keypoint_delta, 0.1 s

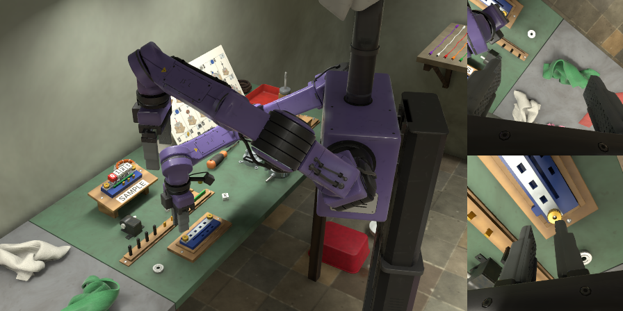R -158 1013 1183, 0 100 0, 52 0 -86, 24. L -173 677 1038, 0 100 0, -15 0 -99, 94. Base. Camera 1916, -1 55 83, 100 1 0

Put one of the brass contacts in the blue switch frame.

R463489539492501493509501507 L500500500 B500500500
